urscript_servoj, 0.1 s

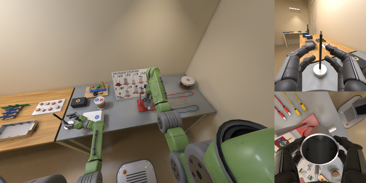R joints 1 4 73 31 127 139 -21, 567 -204 199, -1 1 -100, -84 54 1, 70, tips 19 -44 147, 18 42 146, -18 42 146, -18 -45 146. L joints 2 -19 33 70 65 77 -14, 497 439 174, 39 92 0, 92 -39 0, 26, tips 18 21 146, 18 -21 147, -18 -21 147, -18 21 147. Torso joints 835. Base. Camera 112 -16 820, 65 -12 -75, -18 -98 0
servoj([0.0164, 0.0727, 1.2693, 0.5489, 2.2160, 2.4339, -0.3729]) # right
rq_move(113) # right
set_thumb([0.019, -0.044, 0.147]) # right
set_index([0.018, 0.042, 0.146]) # right
set_middle([-0.018, 0.042, 0.146]) # right
set_ring([-0.018, -0.045, 0.146]) # right
servoj([0.0329, -0.3355, 0.5690, 1.2200, 1.1365, 1.3492, -0.2498]) # left
rq_move(203) # left
set_thumb([0.018, 0.021, 0.146]) # left
set_index([0.018, -0.021, 0.147]) # left
set_middle([-0.018, -0.021, 0.147]) # left
set_ring([-0.018, 0.021, 0.147]) # left
set_torso([0.835])
set_base([0.000, 0.000, 0.0000])

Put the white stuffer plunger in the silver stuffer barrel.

servoj([0.0317, 0.2282, 1.1442, 0.4854, 2.2662, 2.3560, -0.3521]) # right
rq_move(143) # right
set_thumb([0.018, -0.012, 0.140]) # right
set_index([0.018, -0.007, 0.129]) # right
set_middle([-0.018, -0.007, 0.129]) # right
set_ring([-0.018, 0.008, 0.128]) # right
servoj([0.0338, -0.3383, 0.5699, 1.2225, 1.1364, 1.3489, -0.2491]) # left
rq_move(202) # left
set_base([0.000, 0.000, 0.0001])
